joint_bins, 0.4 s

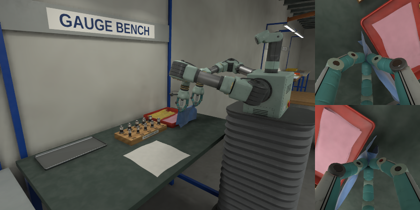R joints 108 25 -110 102 -112 86 50, 530 -97 994, 18 0 -98, -98 0 -18, 4, tips 0 -8 147, 8 7 147, -9 7 147. L joints 108 26 -110 102 -111 86 49, 528 106 995, 18 0 -98, 98 0 18, 5, tips 0 7 146, 10 -7 147, -9 -7 147. Torso joints 373. Base. Camera -192 1156 1372, 64 -72 -26, -75 -67 0

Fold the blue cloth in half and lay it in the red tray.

123 123 127 107 125 121 117 0 128 128 128 128 128 128 128 128 128 123 123 127 108 125 122 118 0 128 128 128 128 128 128 128 128 128 128 128 128 128
